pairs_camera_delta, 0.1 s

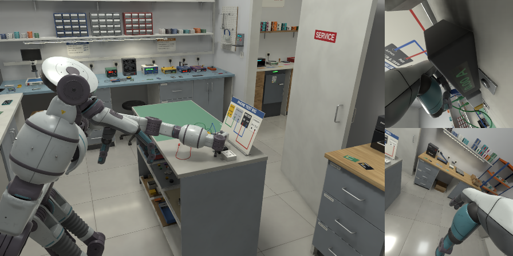R -202 90 901, 0 92 38, 99 -5 11, 119, tips 21 -14 152, 30 130 154, 6 130 155. L 166 42 2147, -46 -26 85, -89 15 -44, 0, tips 21 -48 134, 28 -63 136, 9 -56 78. Base. Camera 1825, 0 -93 -38

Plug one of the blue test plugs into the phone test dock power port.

R: position x=+0 y=-1 z=+0 | L: position x=+0 y=-1 z=-2 rotation rx=+0.0 ry=-1.2 rz=-0.5 grip=+1 thumb thumb_x=+7 thumb_y=-23 thumb_z=-14 index index_x=+5 index_y=+21 index_z=-15 middle middle_x=+0 middle_y=+0 middle_z=+0 | base forward=+0 left=+0 turn_left=+0.0
